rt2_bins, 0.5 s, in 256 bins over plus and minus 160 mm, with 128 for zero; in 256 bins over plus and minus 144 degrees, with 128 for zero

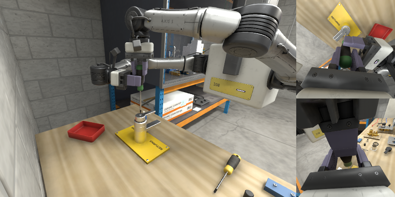R 532 -130 297, -71 71 -5, 71 71 4, 52. L 534 -126 331, -1 0 -100, 71 -71 0, 28. Base. Camera 804 343 426, -52 -78 -36, -84 55 2

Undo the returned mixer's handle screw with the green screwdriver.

0 155 102 128 126 126 128 115 128 128 127 128 128 125 255 128 128 128
